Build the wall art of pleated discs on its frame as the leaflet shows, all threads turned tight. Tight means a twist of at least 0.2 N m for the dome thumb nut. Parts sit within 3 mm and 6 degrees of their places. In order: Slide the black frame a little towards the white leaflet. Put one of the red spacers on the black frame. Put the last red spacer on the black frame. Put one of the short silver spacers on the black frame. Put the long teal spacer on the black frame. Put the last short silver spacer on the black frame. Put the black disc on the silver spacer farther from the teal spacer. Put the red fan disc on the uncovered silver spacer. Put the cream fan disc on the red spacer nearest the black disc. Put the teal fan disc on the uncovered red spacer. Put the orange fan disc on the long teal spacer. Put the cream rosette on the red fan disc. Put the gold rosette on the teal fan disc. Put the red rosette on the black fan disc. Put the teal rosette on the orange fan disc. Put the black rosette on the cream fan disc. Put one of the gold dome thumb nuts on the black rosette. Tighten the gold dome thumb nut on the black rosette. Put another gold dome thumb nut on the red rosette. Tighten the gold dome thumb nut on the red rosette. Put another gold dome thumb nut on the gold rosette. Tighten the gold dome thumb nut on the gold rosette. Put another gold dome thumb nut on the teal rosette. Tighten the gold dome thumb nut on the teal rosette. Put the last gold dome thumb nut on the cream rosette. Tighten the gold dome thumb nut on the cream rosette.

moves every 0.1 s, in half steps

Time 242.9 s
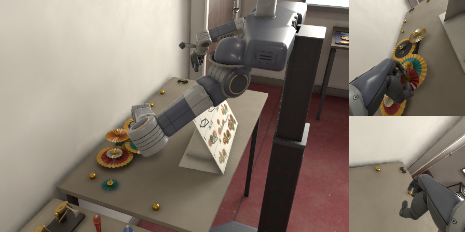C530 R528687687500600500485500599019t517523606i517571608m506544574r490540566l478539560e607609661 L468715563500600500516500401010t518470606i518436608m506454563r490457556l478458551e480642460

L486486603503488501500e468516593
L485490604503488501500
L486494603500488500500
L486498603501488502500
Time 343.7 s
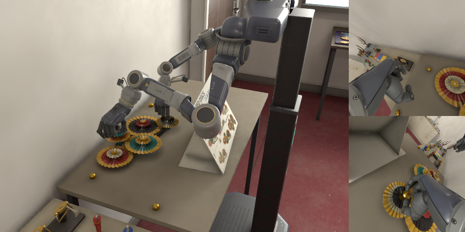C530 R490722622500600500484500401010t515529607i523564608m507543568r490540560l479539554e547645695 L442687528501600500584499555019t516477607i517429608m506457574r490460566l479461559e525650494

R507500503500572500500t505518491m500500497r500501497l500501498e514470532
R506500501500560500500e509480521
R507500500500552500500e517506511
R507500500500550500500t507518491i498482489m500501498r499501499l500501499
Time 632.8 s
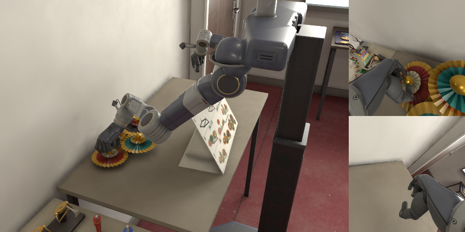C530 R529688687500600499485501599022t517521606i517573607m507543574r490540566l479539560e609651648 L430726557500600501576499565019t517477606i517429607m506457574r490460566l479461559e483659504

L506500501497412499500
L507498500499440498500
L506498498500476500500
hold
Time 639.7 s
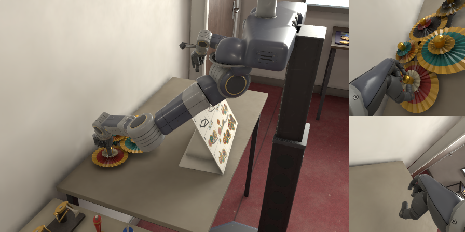C530 R529687687500600499485501599022t517521606i517573607m507543574r490540566l479539560e609651648 L429726558501600500531500405018t517476607i517430607m507456574r490460566l479461560e477648474

Li500505500
L503496498500504500500t500501500i501505500
Lt500503500i501505500
L502498499500502500500t500496498i501506497m500500499r500499499l500500499
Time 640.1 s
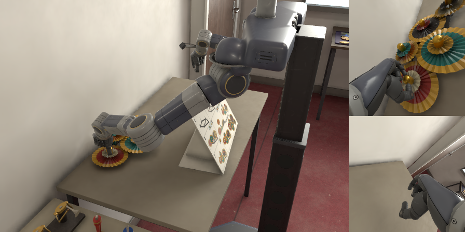C530 R528687687501600499486501599022t517521606i517573607m507543574r490540566l479539560e609651648 L429726558501600500528500404014t517475607i518435608m507456574r490460566l479461560e477648474

L502500499500504500500t501488495i502512493m500500497r500500497l500500497
Lt501482492i503516490l501500497
L503498498500504500500t501484493m500500497r500500497
Lt502482493i504518491m500500497r500500497l501499498
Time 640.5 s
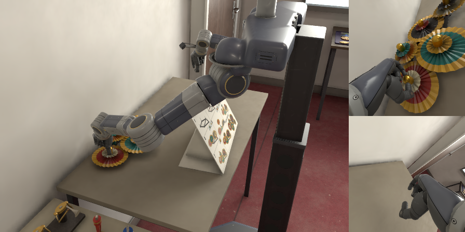C530 R529687687500600499485501599022t517521606i517573607m507543574r490540566l479539560e609651648 L429726558501600500526500403011t517472606i518436607m507456571r490460562l479461557e477648475

L503498498500504500500m500500497l501500498
Lt502482492m500500497r500500497l500500498
L503500498500518500500m500500497l500500498
L503500498500544500500m500500497r500499497l500500498
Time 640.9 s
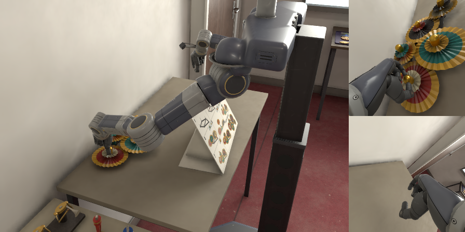C530 R529687687500600499485501599022t517521606i517573607m507543574r490540566l479539560e609651648 L429726558501600500515500401011t519472607i517435608m507456567r490460559l479460554e477649476

L503500498500564500500
L504502499500576500500t499483491i504519489m500500497r500499498l500499498
L507500500500568500500
L507500500502536499500
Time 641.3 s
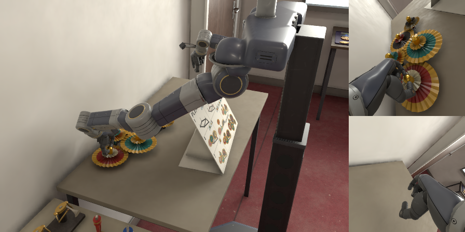C530 R528688687501600499486501599022t517521606i517573607m507543574r490540566l479539560e609651648 L429726559501600500469500405011t523472606i517436608m507456564r490459557l478459552e475648491

Lt495483492m500499499r500499499l500499499
hold
hold
Lr499498499
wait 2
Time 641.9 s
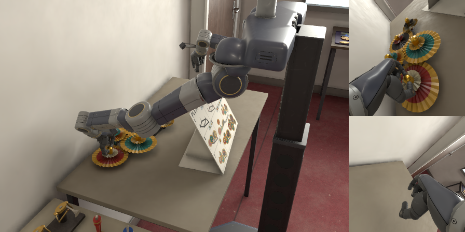C530 R529687687500600499485501599022t517521606i517573607m507543574r490540566l479539560e609651648 L429726559501600500468500405011t522472606i517436609m507455563r490457556l478459551e475648493

L503498498500500500500
Lt494483491i504519488
hold
hold
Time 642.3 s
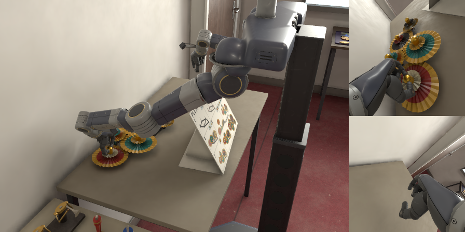C530 R529687687500600499485501599022t517521606i517573607m507543574r490540566l479539560e609651648 L429726559501600500469500405011t522471607i518435609m507455563r489457556l478459551e475648493

Lt497489495i502513493
L504500499501500502500t499497499i500504499
L504500499501498502500t500501500i500499500
L503500498500492500500t500503500i500497500
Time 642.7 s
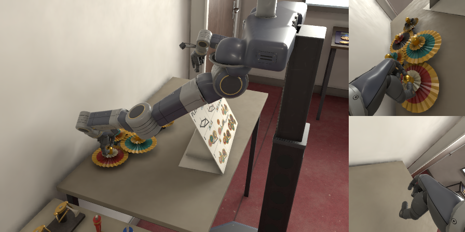C530 R529687687500600499485501599022t517521606i517573607m507543574r490540566l479539560e609651648 L429726559500600500471500404013t522473607i517435609m507455563r489457556l478459551e475648492

L502502496500464500500t500504500i500496500
L501500494500436500500t499505500i499494500m500500501r500501501l500500501
L501498494500428500500t497504500i499496499m500501505r500502504l500501504e518506429
L502498496500436500500t496501500m500502507l500501503
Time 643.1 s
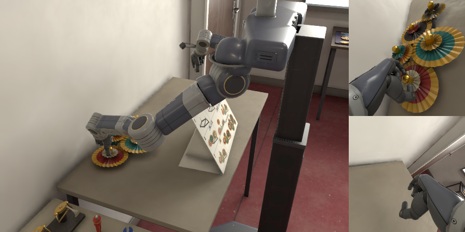C530 R529687687500600499485501599022t517521606i517573607m507543574r490540566l479539560e609651648 L429726558501600499509499400020t521478607i517429608m507456564r490458557l478459552e478651479

L502496499501460502500m500501507r500501506l501502505
Lt498499500m500500506l501500503
Lr500500504l500499503
Lm500500503l500500502
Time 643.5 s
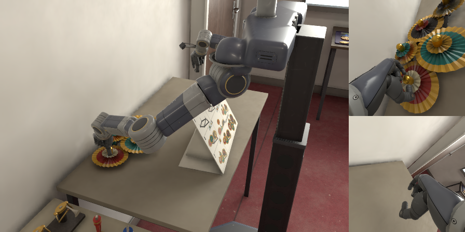C530 R528688687500600499486501599022t517521606i517573607m507543574r490540566l479539560e609651648 L429726558500600500526500403019t517477607i517429608m507457573r490459564l478460557e479650475

Lt500496500i501504500r500501503l501501503
L502498496502502499500t500495500i501505500
Li501505500
L502500499500502500500i500505500
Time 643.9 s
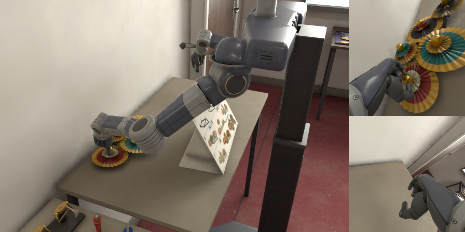C530 R529687687500600499485501599022t517521606i517573607m507543574r490540566l479539560e609651648 L429726558501600500525500403013t518473607i518434608m507457574r490460566l479461560e479650475

L502500499500504500500t500503500i499500500
L502498499500504500500t500496497i501506497m500500499r500500499l500500499
L502500499500504500500t500488495i502512494m500500497r500500497l500500497
Lt501483493i503517491l501500497
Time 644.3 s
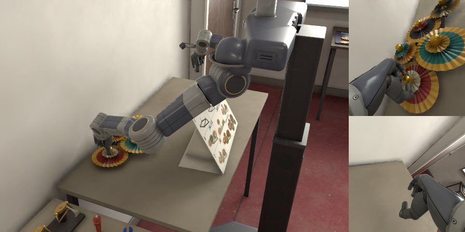C530 R529688687500600499485501599022t517521606i517573607m507543574r490540566l479539560e609651648 L429726558501600500522500403011t518473606i518436607m507457573r490460565l478461559e479651475

L503498498500502500500i503515492m500500497r500500497
L502498499500504500500t502482492i504518491m500500497r500500497l501499497
L502498499500504500500m500500497
L502498499500504500500m500500497r500500497l500500498
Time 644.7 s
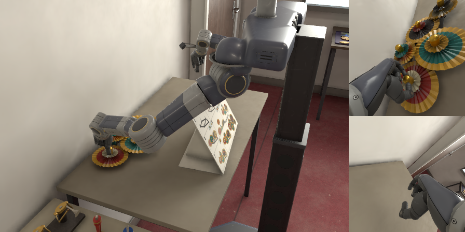C530 R529687687500600499485501599022t517521606i517573607m507543574r490540566l479539560e609651648 L429726558501600500520500402011t518472606i517436608m507457569r490460561l479460555e479651476

L502500499500508500500m500500497r500499497l500500498
L502500499500528500500
L502500499500552500500m500500497r500499498l500499498
L504502499500568500500
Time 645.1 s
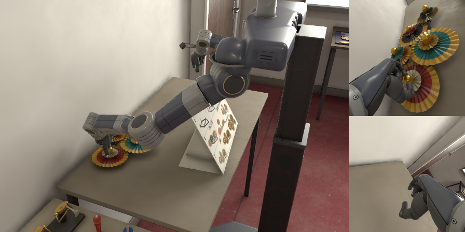C530 R528687687501600499486501599022t517521606i517573607m507543574r490540566l479539560e609651648 L428726558501600500493500400010t521472606i518436608m507457565r490459558l478459553e477651481

L507500500500570500500
L509500499500546500500t497483492m500499498r500499499l500499499
hold
hold
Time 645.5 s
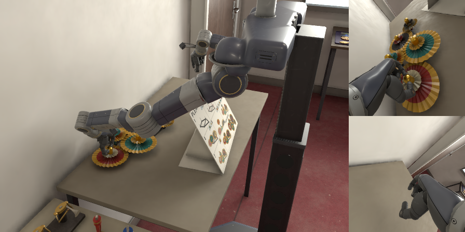C530 R528688687500600499485501599022t517521606i517573607m507543574r490540566l479539560e609651648 L429726559501600500467500405011t522472607i517436608m507456563r490458557l478458551e475648493

Li504518489m500499499r500499499
hold
hold
L508500497500500500500t497491496i502510495
L508500497500498500500t500499500i500501500
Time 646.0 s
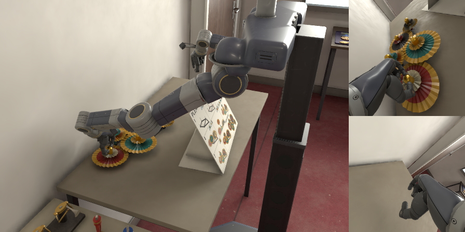C530 R528688687501600499485501599022t517521606i517573607m507543574r490540566l479539560e609651648 L429726559501600500468500405011t522472607i517436608m507455562r490458556l478458551e475649493

L508500497500496500500t500502500i500499500
L508500497500490500500t501503501i500497500e499500484
L504502495498462501500t500504500i500496500e507506450
L499500496498434501500t499506501i499494500m500501503r500501502l500501501
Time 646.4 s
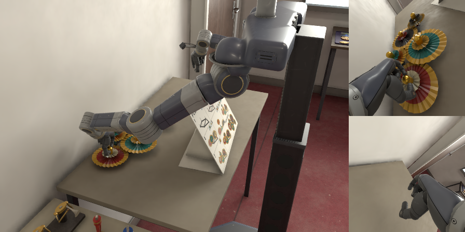C530 R529687687500600499486501599022t517521606i517573607m507543574r490540566l479539560e609651648 L430726558501600499488499401017t522476607i517432609m507455562r490458556l478458551e476649486

L499498496500424500500t496503499i499495499m500502507r500503503l500500503
L502498496501428502500t496501499i500498499m500502508r500501506l500501504e510494443
L502496496501436502500t497499499m500501507r500501504
L501496497502444499500t498499500m500499505r500500503l501503504
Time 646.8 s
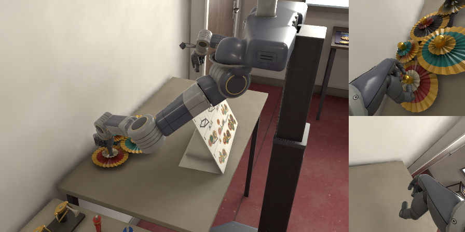C530 R529687687500600499485501599022t517521606i517573607m507543574r490540566l479539560e609651648 L429726558500600499539499408020t518478606i517429608m507457571r490460562l478460555e478649473

L502498499502448499500r500500502l501502503
L503500498500452500500r500500502l501501503
L503500498500450500500m500500501r500500502
L503500498500444500500r500500502
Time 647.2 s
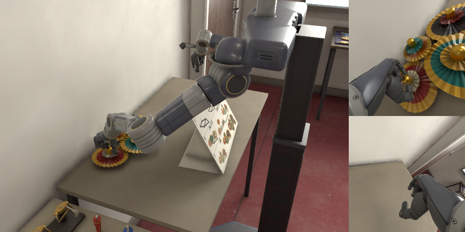C530 R529687687501600499485501599022t517521606i517573607m507543574r490540566l479539560e609651648 L430726558501600500570499429020t517477607i517429608m507456574r490460564l479461559e478648471

L501498497500434500500r500500502l500500501
L499498496500430500500e520546527
L501498497501452502500
hold
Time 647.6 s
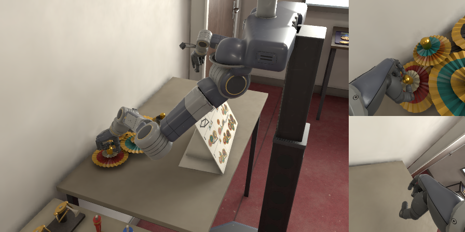C530 R529688687500600499486501599022t517521606i517573607m507543574r490540566l479539560e609651648 L430726558500600501592500461019t517477607i517429608m507456574r490460566l479461560e483656475

hold
hold
hold
L501498497
Lt500495500i500505500
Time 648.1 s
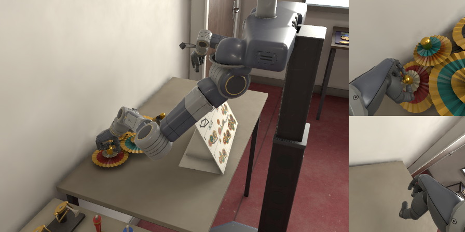C530 R529687687500600499485501599022t517521606i517573607m507543574r490540566l479539560e609651648 L430726558500600501592500461019t517477607i517429608m507456574r490460566l479461560e483657475

L499500498500502500500
L499500498i500505500
L499498498500504500500i500505500
Lt500503500i500501500
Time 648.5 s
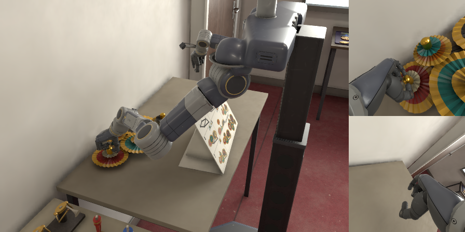C530 R529687687500600499485501599022t517521606i517573607m507543574r490540566l479539560e609651648 L430726558500600500592500460013t517473607i517434608m507456574r490460566l479461560e483656475

L501500497500504500500t500495497i501506497m500500499r500500499l500499499
Lt501487494i502512493m500500497r500500497l501500497
L502498499500502500500t502482492i503516491l501500497
L502498499500504500500t502484493m500500497r500500497l501500497
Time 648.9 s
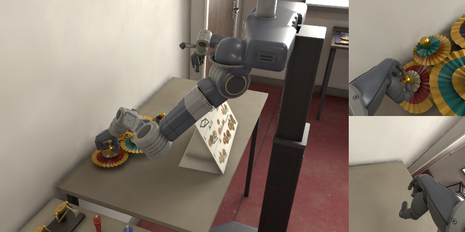C530 R529687687500600499485501599022t517521606i517573607m507543574r490540566l479539560e609651648 L429726558501600500591500458011t517473606i518436607m507456571r490460564l479461557e482656475

Lt502482492i503518491m500500497r500500497l501500497
L502498499500502500500m500500497r500500497
L503498501500504500500m500500497r500500497l500500498
L503500501500520500500t501481491m500500497r500500497l500500498
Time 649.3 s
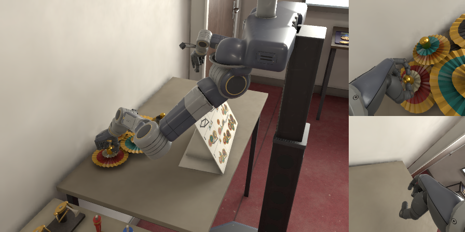C530 R529687687500600499485501599022t517521606i517573607m507543574r490540566l479539560e609651648 L429726557501600500590499456009t518472607i530439607m507456568r491460560l480461554e482655474

L503500501500548500500e480462484
L499500498500564500500t504482491m500500497r499499498l500499498
L496500498500562500500
L492498496500552500500t505482491i493516490m500499498
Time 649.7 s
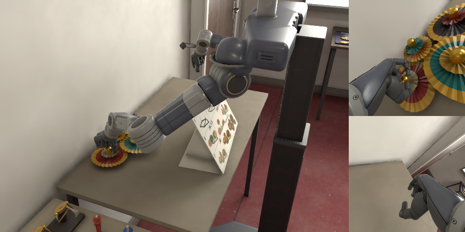C530 R529687687500600499486501599022t517521606i517573607m507543574r490540566l479539560e609651648 L430726558501600500569499427004t517468606i529441607m507456565r490460558l479460552e477646472

L495498496503534501500i493517490m500499498r500499499l500499499
L494498494501514502500
Lt499489495i501511495r500498499
Ll500499500
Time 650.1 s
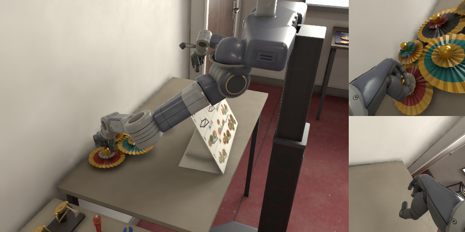C530 R529688687500600499486501599022t517521606i517573607m507543574r490540566l479539560e609651648 L429726559500600500552500415000t520460603i520449604m507455562r490459556l478459551e476644472

Lt497505503i499497504m500501506r500500504l500501504
Lt497500502i499500503m499501512r500502510l501502509
Lt498498502
hold
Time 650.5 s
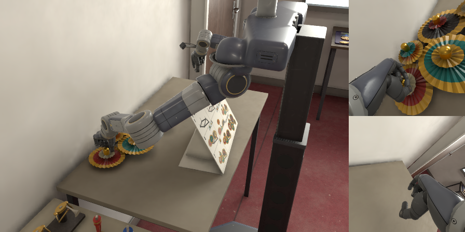C530 R529687687500600499486501599022t517521606i517573607m507543574r490540566l479539560e609651648 L430725559500600500552500415000t519460606i519448607m506457573r490460565l479461559e476644472

L501500497t499498500i500500501l500500501
Lt500493496i502507496m500500499r500500499l500500499
Lt501487491i503513491m500500497r500500497l500500497
Lt502483488i503517488
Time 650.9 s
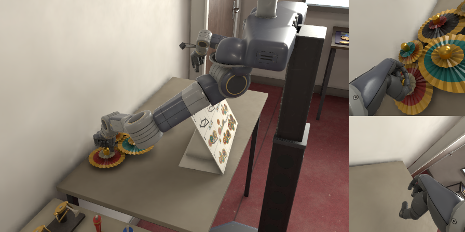C530 R529687687500600499485501599022t517521606i517573607m507543574r490540566l479539560e609651648 L430725559500600500552500415000t519459606i521449607m506457573r490460565l479461559e476644472

Lm500500497r500500497l501500497
Lt502483489i503515489
L497500495t500492498i501506498l501500500
L496502493t497513508i497483508m500500502r500500502l500500502
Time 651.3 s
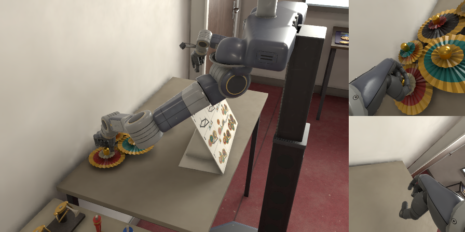C530 R529687687500600499485501599022t517521606i517573607m507543574r490540566l479539560e609651648 L430725559500600500552500415000t518459606i520450607m506457570r490460562l479461556e476644472

Lt498528510i497473509r500499503l500500503
Lt498534509i496468508m500500504r500499503
Lt496521503i497477503r500500502l500500502
L503498498t497510500i498490501
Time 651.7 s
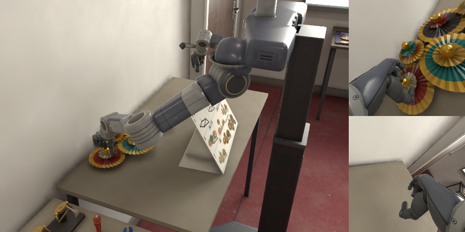C530 R528687687501600499485501599022t517521606i517573607m507543574r490540566l479539560e609651648 L429726558500600500553500415037t516489616i516417617m506457574r490459565l479461559e476644472

hold
L503496498t500501500
L502484499t501499500i500501500
L499466496
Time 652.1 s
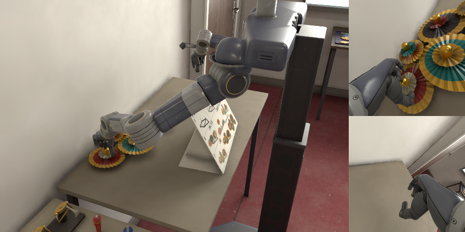C530 R529687687500600499485501599022t517521606i517573607m507543574r490540566l479539560e609651648 L429725558500600500552500415042t514492616i515414617m506457574r490460566l479461560e476644471

L502450484500498500500
L502438470500494500500e499464462
L502434448500490500500e506460448
L503436431500488500500e516462437
